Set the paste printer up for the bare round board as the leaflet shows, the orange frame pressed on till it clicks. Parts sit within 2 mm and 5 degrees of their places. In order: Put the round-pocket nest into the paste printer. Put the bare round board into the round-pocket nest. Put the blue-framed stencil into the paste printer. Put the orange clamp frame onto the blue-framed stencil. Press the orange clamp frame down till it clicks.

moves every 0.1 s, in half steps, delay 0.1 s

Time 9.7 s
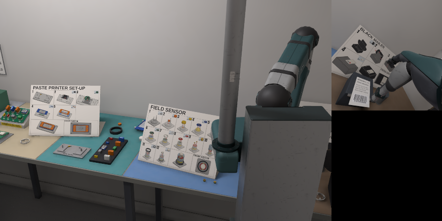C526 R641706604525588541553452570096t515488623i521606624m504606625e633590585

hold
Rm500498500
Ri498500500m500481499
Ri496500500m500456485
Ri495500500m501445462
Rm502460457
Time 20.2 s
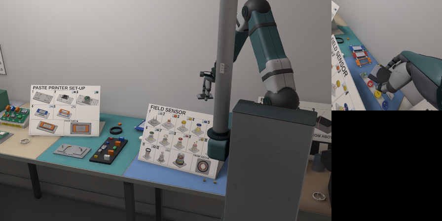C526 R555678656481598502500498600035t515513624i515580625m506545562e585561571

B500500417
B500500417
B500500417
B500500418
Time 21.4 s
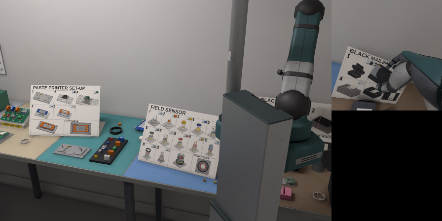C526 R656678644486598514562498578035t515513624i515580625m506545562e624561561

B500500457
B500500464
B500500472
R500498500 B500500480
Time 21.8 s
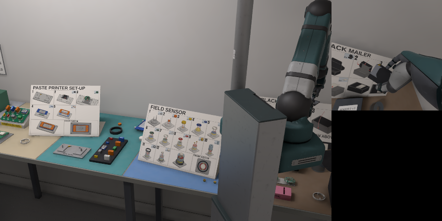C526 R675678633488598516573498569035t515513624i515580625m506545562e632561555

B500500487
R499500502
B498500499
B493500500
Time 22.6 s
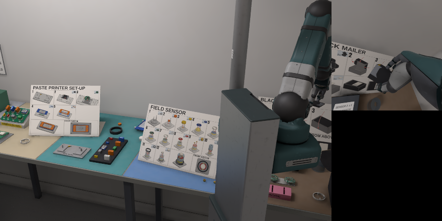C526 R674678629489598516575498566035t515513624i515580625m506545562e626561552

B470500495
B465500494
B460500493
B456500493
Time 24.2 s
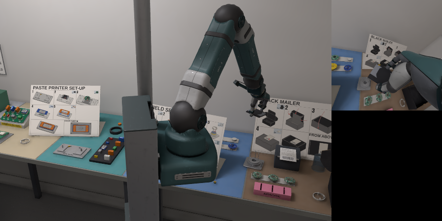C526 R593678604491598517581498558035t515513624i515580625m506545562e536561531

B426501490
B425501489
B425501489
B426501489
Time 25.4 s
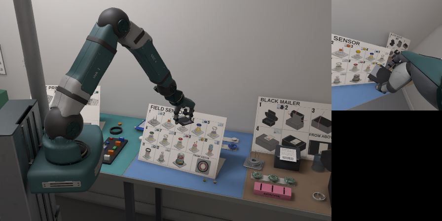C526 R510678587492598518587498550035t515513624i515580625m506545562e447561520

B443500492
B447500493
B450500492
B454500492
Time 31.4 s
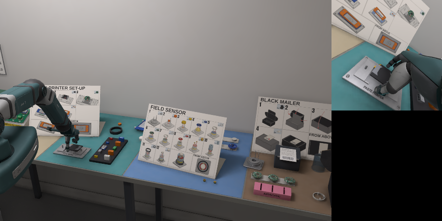C526 R370752658483598508533498595046t515505624i515589625m506544574e367635567

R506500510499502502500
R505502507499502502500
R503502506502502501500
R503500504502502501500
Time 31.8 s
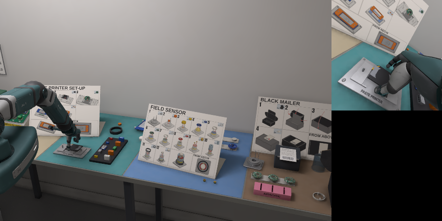C526 R371752660482598508535498594046t515505624i515589625m506544574e367638567

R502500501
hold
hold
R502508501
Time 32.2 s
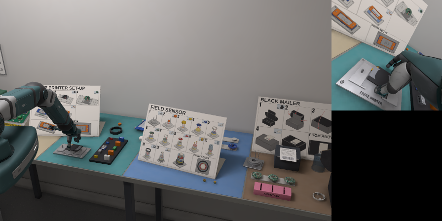C526 R371752660482598509535498594046t515505624i515589625m506544574e367638567

R502518501
R501518498
R500512500
hold
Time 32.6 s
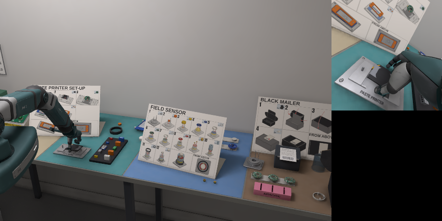C526 R371755660482598509535498594046t515505624i515589625m506544574e367642566

R500502500
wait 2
Rt500506500i500494500
Rt500502500i500498500
Rt501509500i501493500m500500499
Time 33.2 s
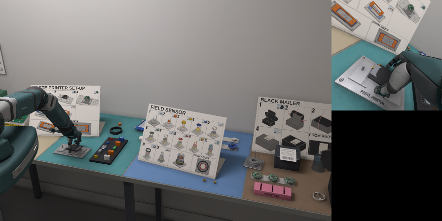C526 R371756660482598509535498594043t515506624i515585625m506544574e367642566

Rt501516499i501486499m500500497
Rt501521498i501481498
Rt500519498i501483498m500500497
R500500500t501520497i502482497m500500497
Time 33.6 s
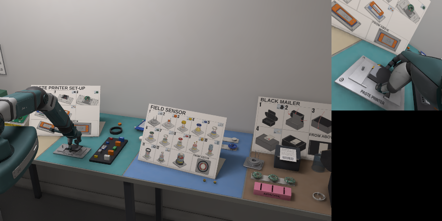C526 R371756660482598509535498594034t516512624i515580625m506544571e367642566

R500496500m500500497
R500494500m500500497
R499492497i501481497m500500497
R497492494498498499500
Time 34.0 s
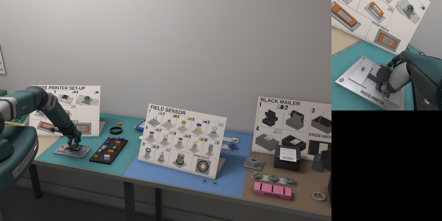C526 R371755660482598509535498594034t515513624i516580625m506544568e367641566

R494494490499496497500m500500497
R493496487
R492498489501496498500
R494500490499496497500m500501498
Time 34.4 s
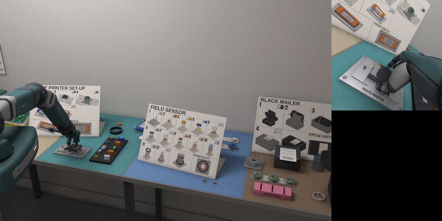C526 R370754658483598508533498594034t516513624i515580625m506544564e367637567

R496502491
R497500494498498499500
hold
hold
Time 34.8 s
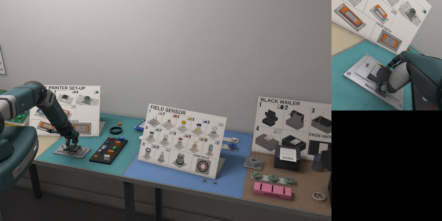C526 R369754657484598507531498595034t516513624i515580625m506545563e366637567

R500500500
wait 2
Rt500519497
hold
R500500500501498498500
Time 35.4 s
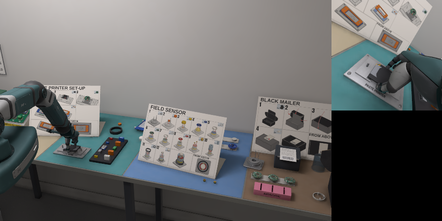C526 R369754657484598507531498595034t515513624i515580625m506545563e366637567

R498502499
R498504499
R500504500
R500506500
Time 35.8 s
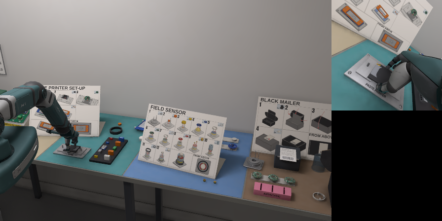C526 R369755657485599507530498595034t515513624i515580625m506545563e366637567

R501506498
R499504497
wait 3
R502502501
hold
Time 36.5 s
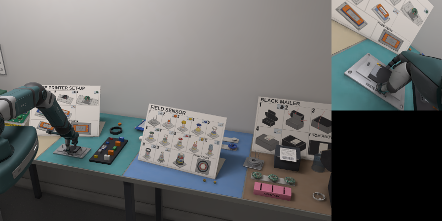C526 R369756657485599507530498595034t515513624i515580625m506545563e366638567

R503502504
hold
R503502504
R503502504
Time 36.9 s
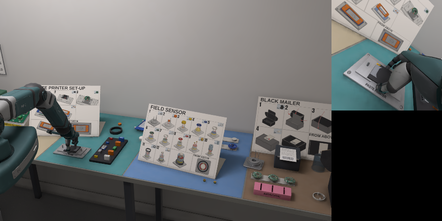C526 R369756657485599507530498595035t515512624i515580625m506545563e366639567

R503502504
hold
hold
R504502505
hold
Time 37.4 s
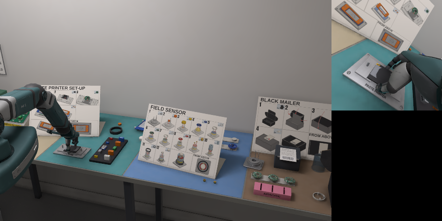C526 R369756658485599507530498595035t515511624i515579625m506545563e366640567

R503502506503498499500i502484498
R505502507
R505502507503500499500
hold
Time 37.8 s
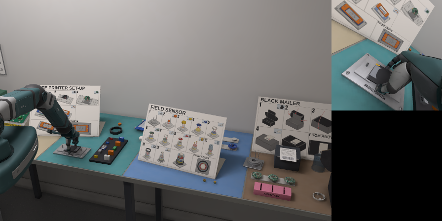C526 R370756658485599507530498595036t514510624i516577625m506545563e366640567

hold
R503502504t502519498i501486498
Rt501515500i500492500
Rt501505502i499505502m500499503
Rt501491502i499518501m500499506
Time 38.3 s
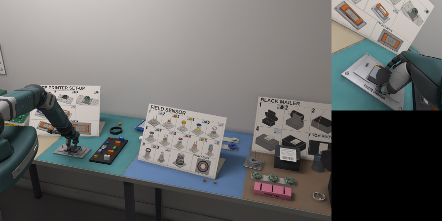C526 R370755658485599507530498595037t514509624i516578626m506545563e366640567

Rt502482500i500523499m500500506
Rt501482498i500521496m500500506
Rt501487497m500500506
Rt500491497
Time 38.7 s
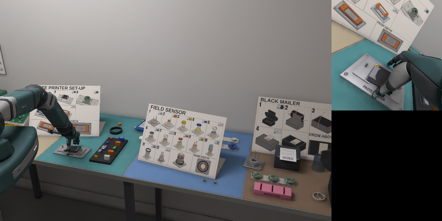C526 R370756659485599507530497595067t515491624i515604624m506544572e367640567

Rt500493498
R500500500500500500500t500497499
Rt500501500
Rt500502501
hold
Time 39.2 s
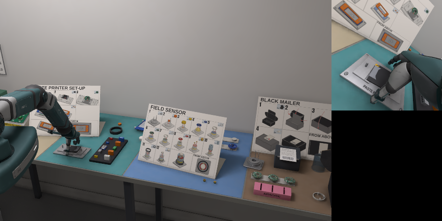C526 R370756659485599507530497595073t515486622i515605623m506544574e367641567

hold
hold
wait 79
Rt500505501i500492502
Rt500512502i500482502
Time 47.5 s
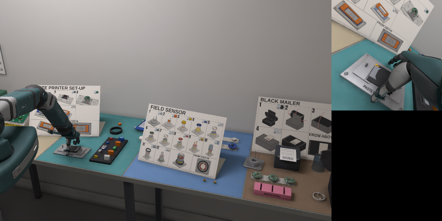C526 R370756659485599508530497595072t515488623i515605624m506544574e366641567

Rt500514501
Rt500513500i500495500
Rt500501500i500501500
Rt500505501i500497500
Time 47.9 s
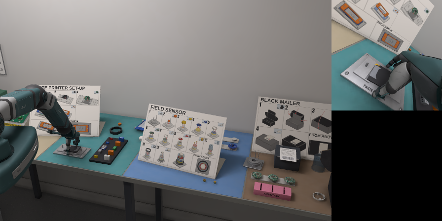C526 R370756658485599507530498595055t515497624i515590625m506544574e366640567

Rt500511502i501489500m500500497
Rt500520502i501482500
Rt501521502i501486500m500500497
Rm500500497
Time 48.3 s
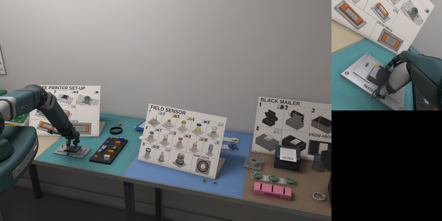C526 R370756658485599507530498595048t515497625i516577626m506544571e366640567

Rt500513501i500499500m500500497
R502500505t500510501i500504500m500500497
Rt500507501i500507500m500500497
Rt500505501i499508500m500500497
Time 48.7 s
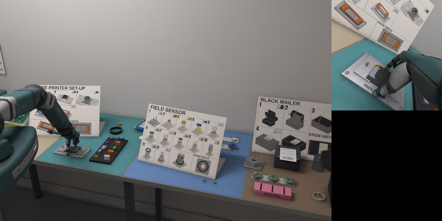C526 R370756658485599507530498595048t515497625i516577626m506544568e366640567

Ri499505500m500501498
Rt500511501i500497500
R499498497t500519502i501489500
R498496495t500521501i501488499m500500499
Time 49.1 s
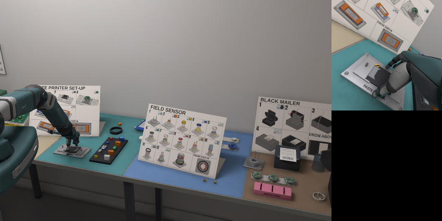C526 R370756658485599507530498595052t515496625i515582626m506545565e366640567

R498498499t500519501m500500498
R499498502500500500500t500508499i499510499m500498508
Rt500509499i499512499
Rt500509499i499512499
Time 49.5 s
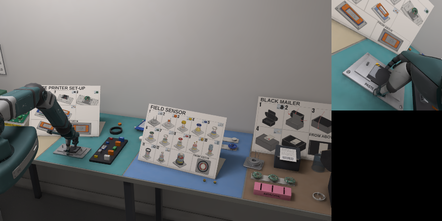C526 R369756657485599507530498595047t515501625i515583626m506543569e366639567

Rt500510499i500503500m500501504
R500500500500500500500t500512499i500498500m500501502
Rt500512499
Rt500512499
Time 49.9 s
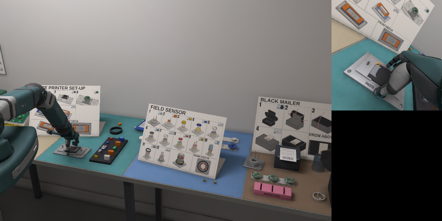C526 R369756656485599506530499595048t515503624i515589625m506543574e366639567

hold
Rt500512500
Ri500497501
Rt500506501i500493501
Rt500504501i500494500
Rt500503501i500496500
Rt500502501i500496500
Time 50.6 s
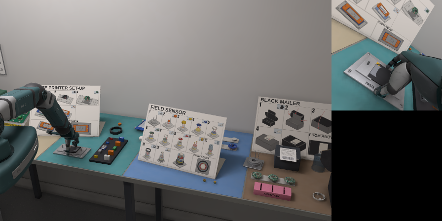C526 R369756657485599507530498595047t515501624i515583626m506544574e366639567

Ri500499500
Rt500507501i500495500m500500499
Rt501512500i501492499m500500497
Rt501514500i501490499
Rm500500497
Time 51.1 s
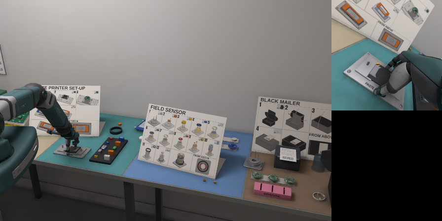C526 R369756657485599506530498595046t515501624i515580625m506544572e366639567

Rm500500497
Rm500500497
R502500501m500500497
R503500499
Rm500500497
R503500499
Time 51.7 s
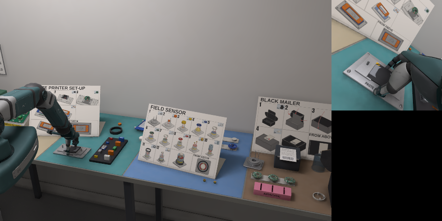C526 R369756657485599506530498595046t516501624i515580625m506544567e366639567

Rm500500497
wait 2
Rt500513500i500492499m500501499
Rt500511500i500495500m500500502
Rt500508500i500501500m500500506
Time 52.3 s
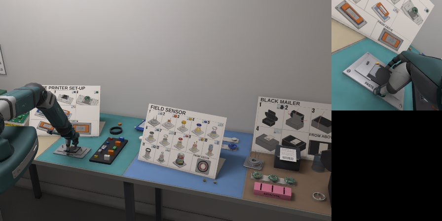C526 R370756657485599506530498595046t516501624i515581625m506544564e366639567

Rt500507500i500505500m500501508
Ri500505500m500500506
R502498501t499508500i500504500m500500505
Rt498505500i500498500m500499503
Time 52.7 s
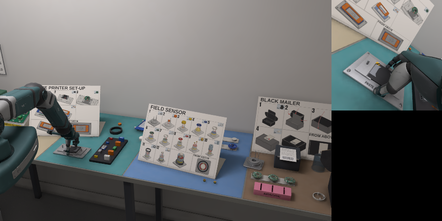C526 R370756656485599506530498595048t517502624i515585625m506544572e367638567

Rt498508501i500493500m500500501
R498496504t499512501i501489500m500500497
R497496505t499514500i501490499
R498496504502500501500t499507500i500505500m500500501
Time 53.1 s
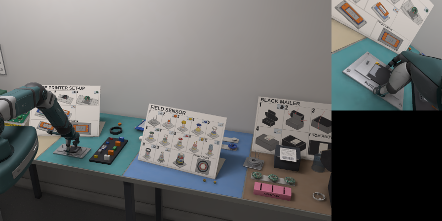C526 R370756656485599506530498595046t516502624i515581626m506544572e367639567

Rt499509500i499506500
Rt500510500i500507500
Rt500509500i500502500
Rt500505500i500496500
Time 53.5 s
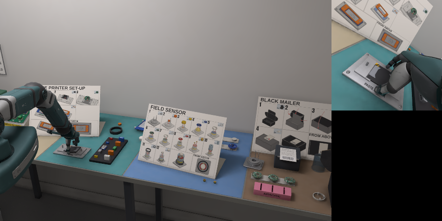C526 R370755657485599507530498595041t516510624i515587625m506544574e366638567

Rt500499500
Ri500495500
Ri500495500
Rt499500500i500499500
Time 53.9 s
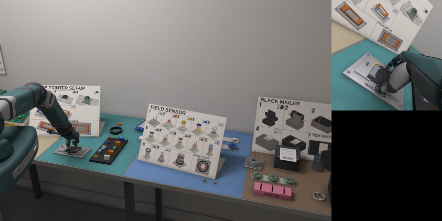C526 R369755657485599507530498595038t516510624i515581626m506544574e366638567

Rt500506500i500496500m500500499
Rt500510499i500492499m500500497
Rt501512499i501490499
Rm500500497
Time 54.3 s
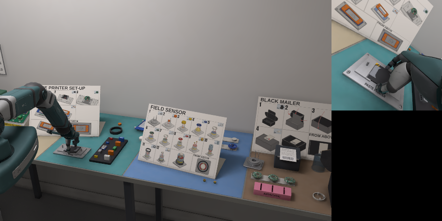C526 R369755657485599507530498595034t515512624i515579625m506544571e366638567

Rt500507500i501494500m500500497
Rm500500497
R499502502m500500497
R497502501
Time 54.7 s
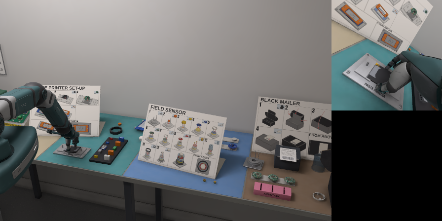C526 R369755657485599507530498595034t515512625i515579626m506544567e366638567

R497502501
R496502503
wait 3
Rt500506500i500496500
Rt500502500i500499500
Rt500499500i500501500
Rt500497500i500504500
R500500500t500495500i500507500
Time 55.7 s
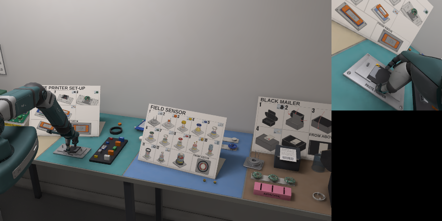C526 R369755657485599507530498595036t515511625i515579626m506544567e366638567

Ri500507500m500500504
R500498500t500499500i500503500m500500505
Rm500500505
Rm500500504
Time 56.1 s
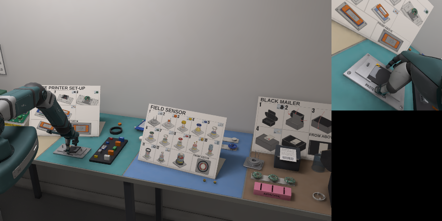C526 R369755657485599507530498595043t515507625i515586626m506544571e366638567

hold
hold
Rt500504500i500496500
hold
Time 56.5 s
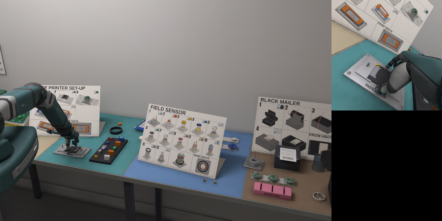C526 R369755657485599507530498595041t515508625i515585626m506544574e366638567

Ri500496500
Rt500498500i500495500
Rt500501500i500498500
Rt501507499i501494499m500500498
Rt501512499i501490499m500500497
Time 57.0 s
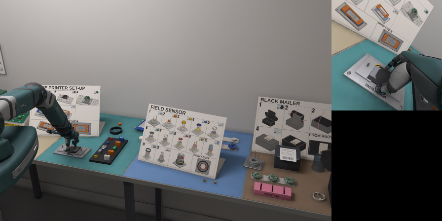C526 R369755657485599507530498595037t515510625i515580626m506544574e366638567

Rt501510499i501492499m500500497
Rt500507500i500494500m500500497
Rm500500497
Rt500508500i500495500m500500497
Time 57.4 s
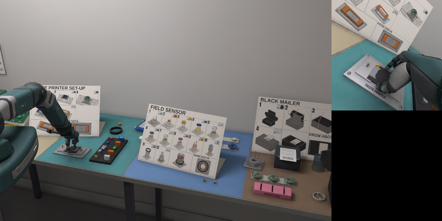C526 R369755657485599507530497595031t515513624i516574625m506544569e366638567

Rt500509499i500495499m500500497
R498504499t500508499i500499499
Rt500506500i500498500
R497504501t500504500i500498500m500500501
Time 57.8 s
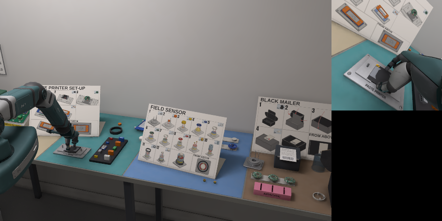C526 R369755657485599507530498595024t515519624i516573625m506544567e366638567

Rt500496501i500506501m500500506
Rt500496500i500508500m500500506
Rt500496500i499508500m500500506
Rt500496500i499502500
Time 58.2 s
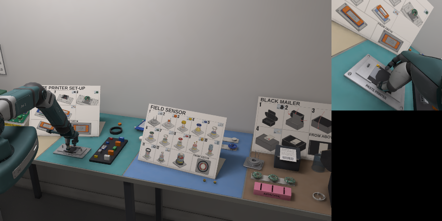C526 R368755658485599507530498595029t515517624i515578625m506544572e366638567

Ri500499500
R500500500t500488500i500506500
R500498500t500487500
Rt500489499
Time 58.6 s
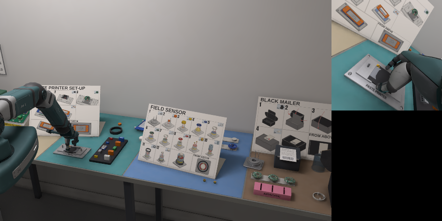C526 R368755657485599507530498595041t515507624i515584625m506544574e366638567

Rt500499500
Rt500503500
hold
hold
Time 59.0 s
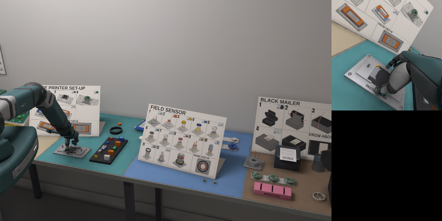C526 R368755658485599507530498595043t515507624i515586625m506544574e366638567

R500480500
R500456500
R500430500
R501412498
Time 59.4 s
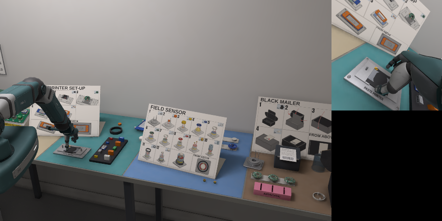C526 R368746658485599507530497595043t515507624i515586625m506544574e366629568

R503400499
R504394497499498497500
R505390498497496496500
R508390498497496496500
